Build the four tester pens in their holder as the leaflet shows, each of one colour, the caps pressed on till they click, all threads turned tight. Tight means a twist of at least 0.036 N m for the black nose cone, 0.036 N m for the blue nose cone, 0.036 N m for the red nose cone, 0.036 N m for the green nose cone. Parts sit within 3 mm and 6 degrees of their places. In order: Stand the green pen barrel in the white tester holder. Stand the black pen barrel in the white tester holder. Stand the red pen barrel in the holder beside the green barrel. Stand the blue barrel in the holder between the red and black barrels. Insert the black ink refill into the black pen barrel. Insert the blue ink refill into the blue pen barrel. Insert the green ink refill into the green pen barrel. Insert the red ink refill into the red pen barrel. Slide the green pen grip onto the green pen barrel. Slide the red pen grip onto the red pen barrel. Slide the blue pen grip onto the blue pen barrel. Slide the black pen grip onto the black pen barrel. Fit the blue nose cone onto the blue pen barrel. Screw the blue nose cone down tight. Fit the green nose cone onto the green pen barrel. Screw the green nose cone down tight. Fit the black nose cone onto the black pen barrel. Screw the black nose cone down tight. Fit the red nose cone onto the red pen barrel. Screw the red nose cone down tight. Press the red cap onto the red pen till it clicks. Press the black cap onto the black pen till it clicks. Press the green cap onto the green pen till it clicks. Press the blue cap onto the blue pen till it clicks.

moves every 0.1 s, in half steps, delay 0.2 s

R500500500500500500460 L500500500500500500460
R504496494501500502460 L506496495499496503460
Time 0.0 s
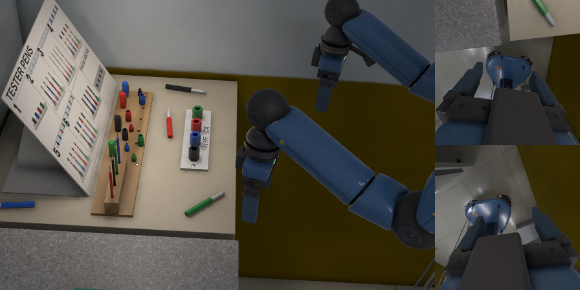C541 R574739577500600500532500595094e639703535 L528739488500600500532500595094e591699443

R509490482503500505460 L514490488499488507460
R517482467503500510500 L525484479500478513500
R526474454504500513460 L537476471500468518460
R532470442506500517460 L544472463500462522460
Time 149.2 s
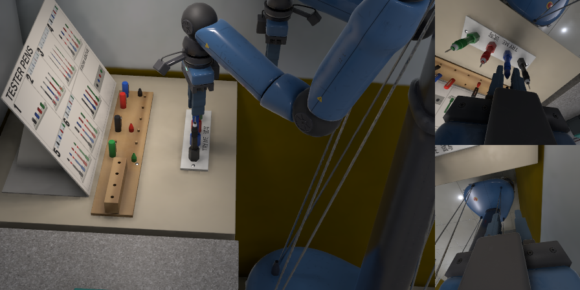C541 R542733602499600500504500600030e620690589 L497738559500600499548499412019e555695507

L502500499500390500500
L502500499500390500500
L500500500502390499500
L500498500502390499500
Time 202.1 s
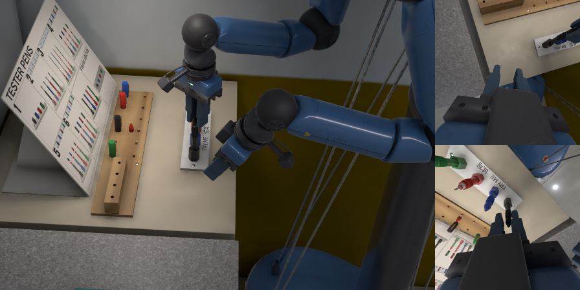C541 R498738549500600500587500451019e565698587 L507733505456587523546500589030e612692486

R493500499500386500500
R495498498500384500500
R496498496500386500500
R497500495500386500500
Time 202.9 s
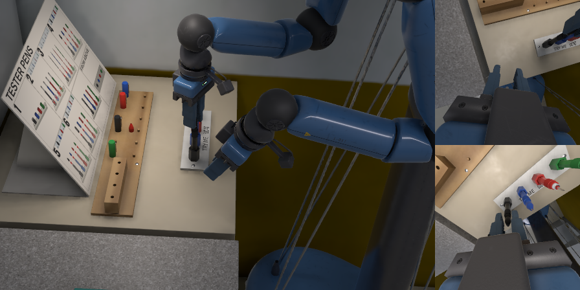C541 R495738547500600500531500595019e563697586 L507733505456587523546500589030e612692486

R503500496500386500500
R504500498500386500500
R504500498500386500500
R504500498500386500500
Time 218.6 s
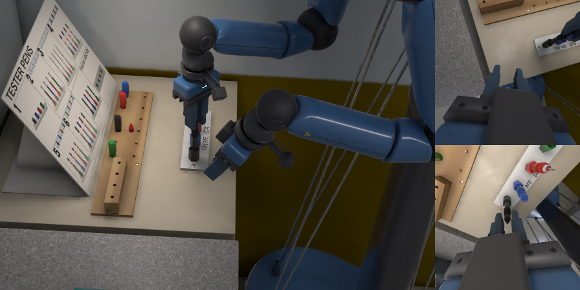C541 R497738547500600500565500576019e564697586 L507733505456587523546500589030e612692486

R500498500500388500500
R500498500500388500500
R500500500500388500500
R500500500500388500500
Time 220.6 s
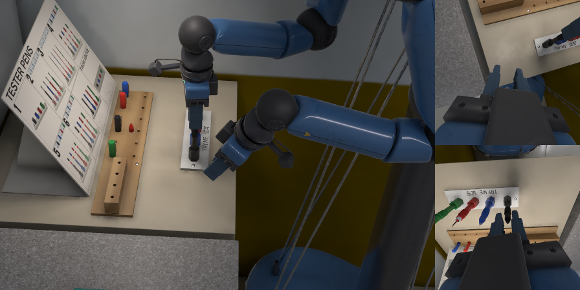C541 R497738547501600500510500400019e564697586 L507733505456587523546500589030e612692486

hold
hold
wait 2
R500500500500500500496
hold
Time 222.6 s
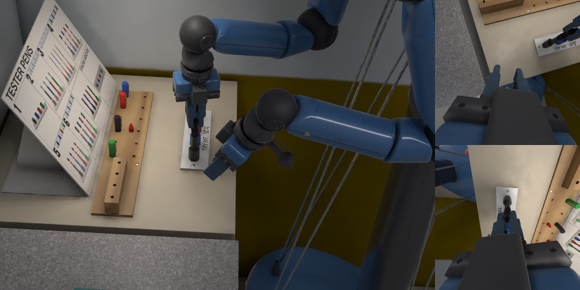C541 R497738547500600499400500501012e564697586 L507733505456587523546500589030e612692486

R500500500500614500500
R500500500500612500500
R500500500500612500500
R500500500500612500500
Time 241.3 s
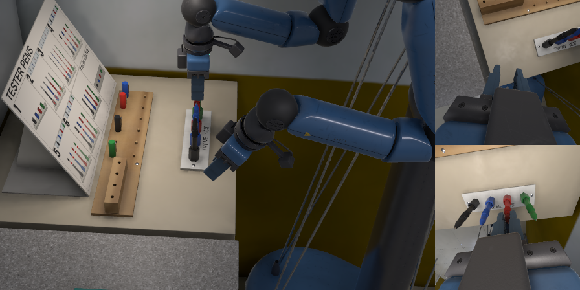C541 R498738572501600500517500599012e571699593 L507733504456587523546500589030e612692486

R500500500500606500500
R500500500500606500500
R500500500500606500500
R500500500500608500500
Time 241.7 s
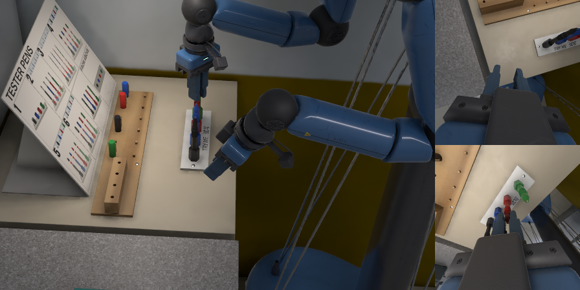C541 R498738572501600499584500554012e572699593 L507733504456587523546500589030e612692486

R500500500500608500500
R500500500500606500500
R500500500500606500500
R500500500500606500500
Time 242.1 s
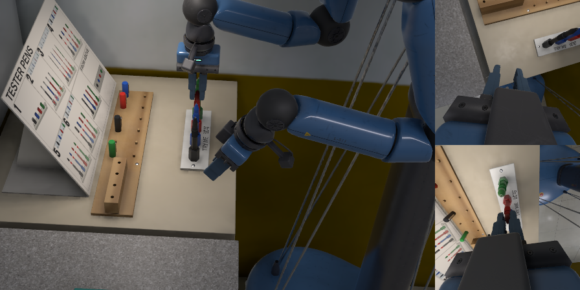C541 R497738572500600499597500474012e572699594 L507733504456587523546500589030e612692486

R500500500500606500500
R500500500500582500500
R500500500500538500500
R500500500500510500500
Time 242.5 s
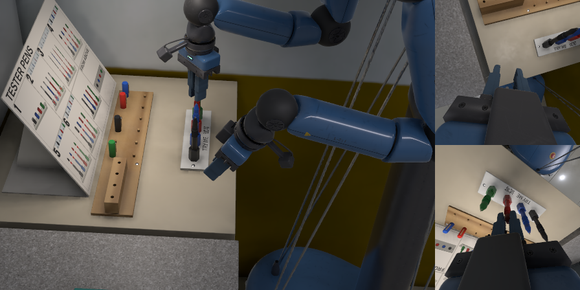C541 R497738572499600499554500416012e573699594 L507733504456587523546500589030e612692486

hold
hold
R500500500500498500507
hold
R500500500500500500500
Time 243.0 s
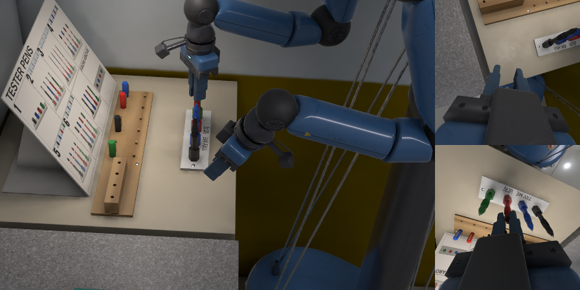C541 R497738572499600499550500413012e573699594 L507733504456587523546500589030e612692486

hold
hold
R500500500
R500500500500476500500
R500500500500432500500
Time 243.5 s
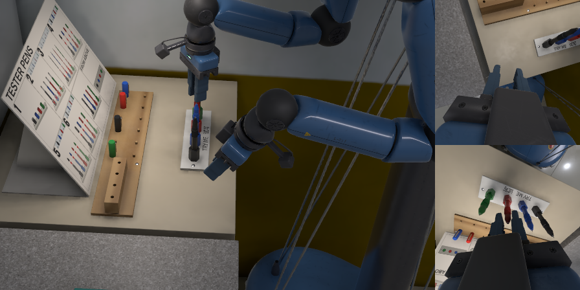C541 R497738572499600499550500413019e573699594 L507733504456587523546500589030e612692486

R500500500500402500500
R500500500500394500500
R500498500500394500500
R500498500500392500500
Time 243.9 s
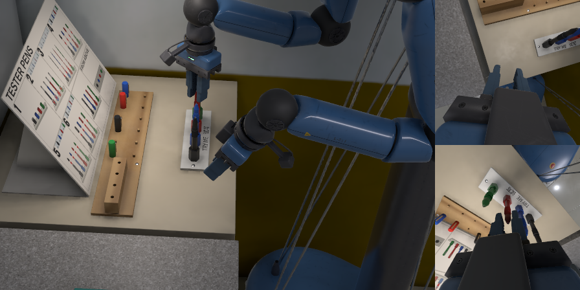C541 R497738572499600499588500453019e572699594 L507733504456587523546500589030e612692486

R500500500500392500500
R502500499500394500500
R502500499500394500500
R501500502500392500500
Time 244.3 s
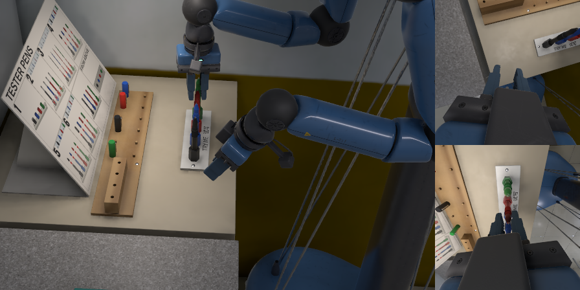C541 R497738572500600499594500533019e572699593 L507733504456587523546500589030e612692486

R501500502500394500500
R500500500500394500500
R500500500500394500500
R500498500500394500500
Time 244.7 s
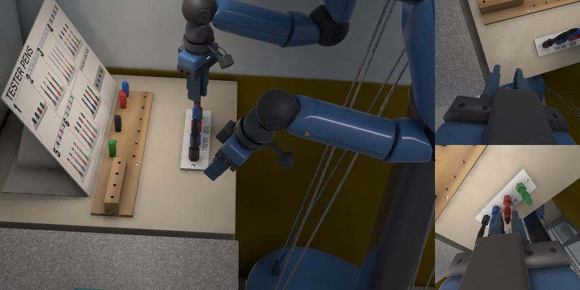C541 R498738572501600499540500592019e572699593 L507733504456587523546500589030e612692486

R500498500500392500500
R500500500501392502500
R500500500501394502500
R500500500500394500500
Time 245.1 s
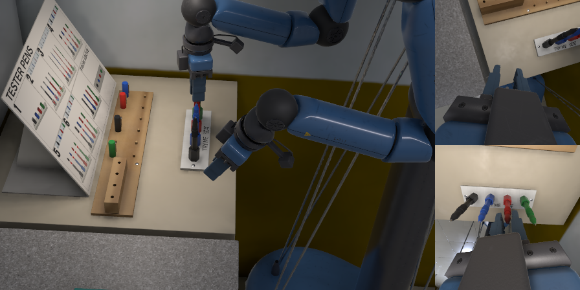C541 R497738572501600500459500591019e572699593 L507733504456587523546500589030e612692486

R500500500500394500500
R500500500500394500500
R500500500500392500500
R500498500500392500500
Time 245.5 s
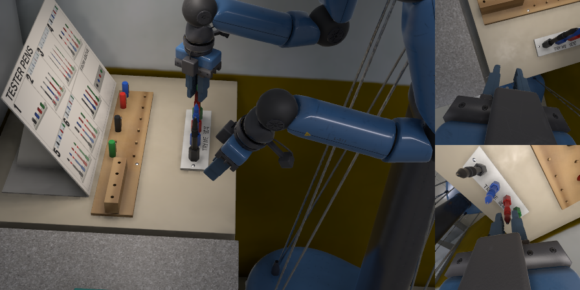C541 R497738572500600501405500532019e572699593 L507733504456587523546500589030e612692486

R501498502500394500500
R501500502500394500500
R500500500501394502500
R500500500501394502500
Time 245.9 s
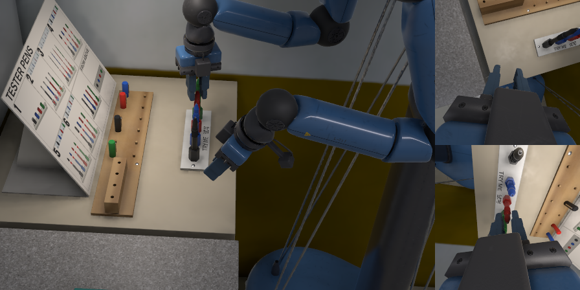C541 R497738572500600500412500452019e572699593 L507733504456587523546500589030e612692486

R500500500500392500500
R499500498500392500500
R499498498500418500500
R500498500500462500500
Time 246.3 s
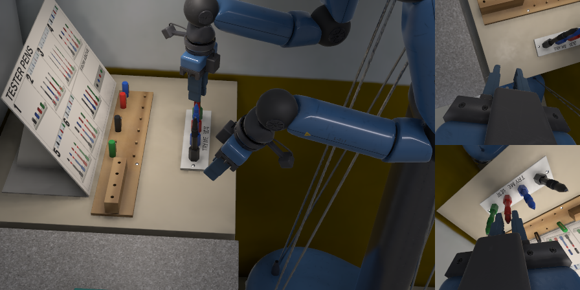C541 R497738572499600500477500403019e572699594 L507733504456587523546500589030e612692486

hold
hold
R500500500500502500496
hold
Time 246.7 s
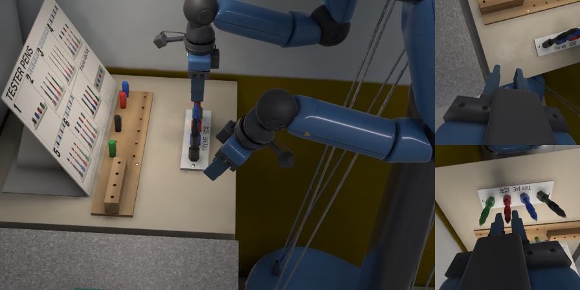C541 R497738572499600500504500400019e572699594 L507733504456587523546500589030e612692486

hold
hold
hold
R502500499500500500496
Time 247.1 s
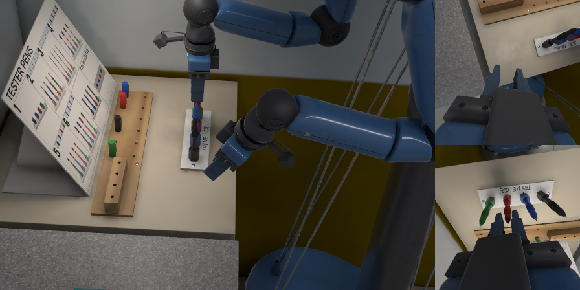C541 R497738572499600500503500400019e572699594 L507733504456587523546500589030e612692486

hold
R500500500500500500497
hold
hold
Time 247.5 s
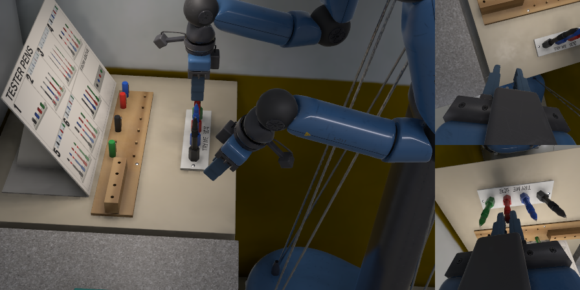C541 R497738572499600500503500400012e572699594 L507733504456587523546500589030e612692486

R500500500500508500500
R500500500500546500500
R500500500500586500500
R500500500500602500500
R500500500500606500500
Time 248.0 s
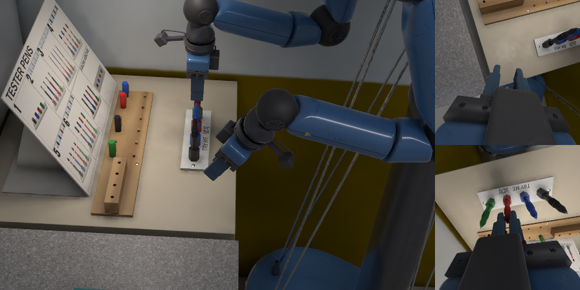C541 R497738572499600500487500401012e572699593 L507733504456587523546500589030e612692486

R500500500500608500500
R500500500500608500500
R500500500500606500500
R500500500500606500500
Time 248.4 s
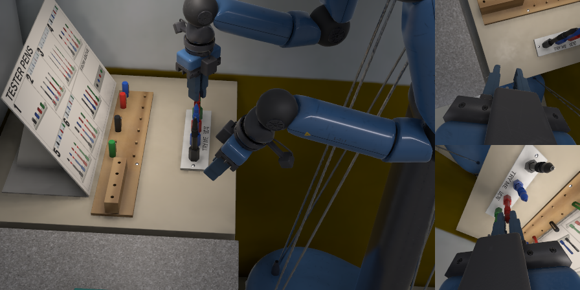C541 R497738572500600501414500449012e572699593 L507733505456587523546500589030e612692486

R500500500500608500500
R500500500500608500500
R500500500500606500500
R500500500500606500500
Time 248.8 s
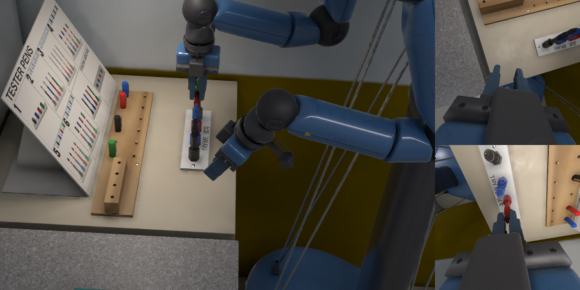C541 R497738572500600501404500529012e572699593 L507733504456587523546500589030e612692486

R500500500500606500500
R500500500500606500500
R500500500500606500500
R500500500500608500500
